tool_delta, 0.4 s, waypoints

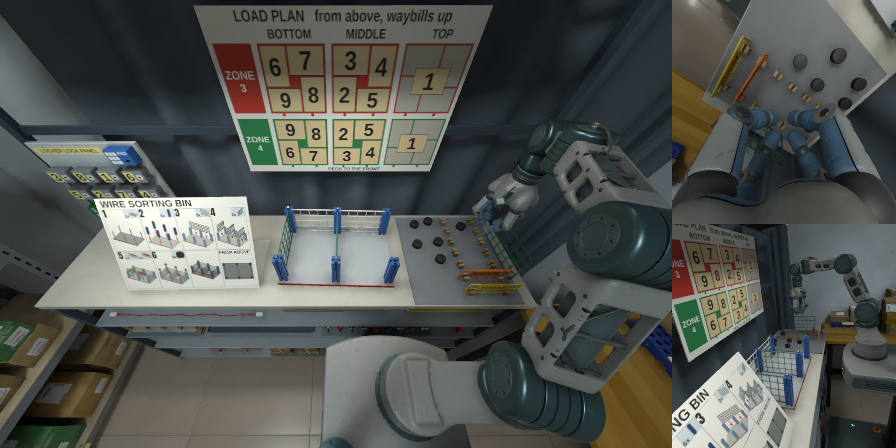R 453 497 434, 0 100 0, 12 0 99, 22, tips 0 -21 158, 20 0 157, 0 20 157, -20 0 157. Base. Camera 1551, 0 76 65, 100 0 0

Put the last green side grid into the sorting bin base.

R416509493500500553501t500500500i500500500m500500500r500500500
